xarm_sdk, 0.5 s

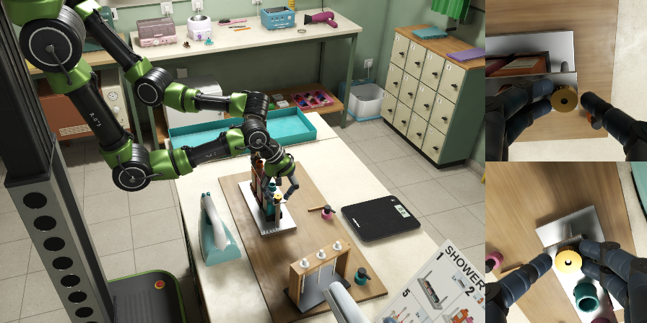R 586 -265 167, 0 0 -100, -95 30 0, 27, tips 0 -22 145, 12 21 146, -12 22 147. L 584 -23 167, 0 0 -100, 16 99 0, 27, tips 0 23 146, 12 -21 147, -12 -21 147. Base. Camera 236 -1160 1006, 21 78 -59, 96 -28 -3
right.set_servo_cartesian([585.6, -264.9, 167.4, 180.0, -0.1, -107.3])
right.set_gripper_position(181)
right.move_thumb(0.0, -22.4, 145.1)
right.move_index(11.5, 21.4, 146.4)
right.move_middle(-11.5, 21.6, 146.9)
left.set_servo_cartesian([584.0, -22.7, 167.2, 179.7, 0.0, 170.7])
left.set_gripper_position(182)
left.move_thumb(0.0, 23.0, 145.6)
left.move_index(11.5, -21.2, 146.6)
left.move_middle(-11.5, -21.1, 146.7)
base.move(0.0, 0.0, 0.0)

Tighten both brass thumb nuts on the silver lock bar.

right.set_servo_cartesian([585.1, -265.6, 167.7, 179.9, 0.0, -107.8])
right.set_gripper_position(116)
right.move_thumb(0.0, -18.4, 145.2)
right.move_index(11.5, 17.4, 146.4)
right.move_middle(-11.5, 15.6, 145.9)
left.set_servo_cartesian([583.9, -22.4, 167.3, 180.2, -0.1, 170.3])
left.set_gripper_position(33)
left.move_thumb(0.0, 16.1, 145.9)
left.move_index(11.5, -16.2, 146.7)
left.move_middle(-11.5, -16.5, 146.7)
